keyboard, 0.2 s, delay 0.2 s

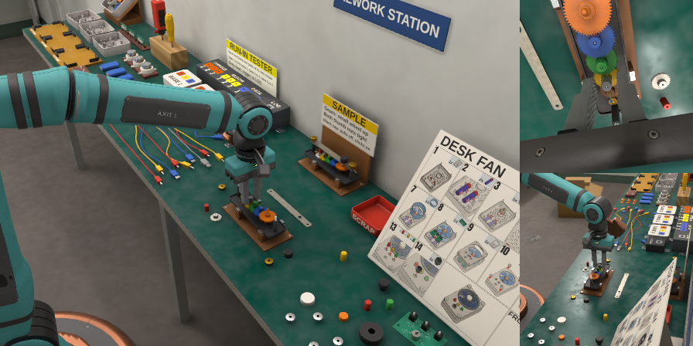R -23 771 940, 0 100 0, -82 0 -57, 24. Camera 1639, 0 60 80, 100 0 0

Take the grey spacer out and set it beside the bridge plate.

> x24
